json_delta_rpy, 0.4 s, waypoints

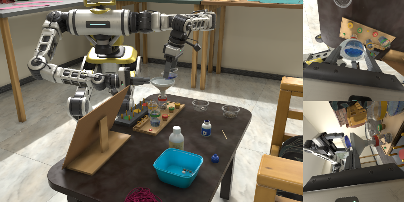R 349 254 140, -3 100 3, -2 3 -100, 0. L 357 347 181, -7 -21 -98, 95 -31 0, 72. Base. Camera 1608 360 586, -92 -7 -39, -7 100 -1

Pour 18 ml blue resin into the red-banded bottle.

{"right": {"position": {"x": 0.1, "y": -0.1, "z": 0.1}}, "left": {"position": {"x": -0.7, "y": -1.0, "z": 1.9}, "rotation": {"roll": 8.1, "pitch": -2.3, "yaw": -0.2}, "grip": 0.62}}
